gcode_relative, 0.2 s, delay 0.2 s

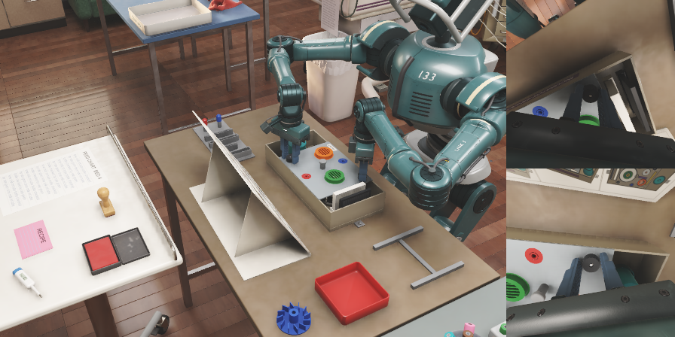R 422 -133 92, 1 1 -100, 33 -95 0, 30. L 286 45 94, -1 0 -100, 64 77 0, 24. Base. Camera 1068 1013 1008, -34 -74 -59, -90 44 -4

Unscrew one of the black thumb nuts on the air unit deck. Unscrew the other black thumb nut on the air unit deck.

T1 G91 G1 X0.8 Y-0.1 Z0.1 A0.0 B-0.1 C-25.5 S30.4
T2 G91 G1 X-0.2 Y-0.3 Z0.1 A-0.3 B0.4 C25.4 S0.0
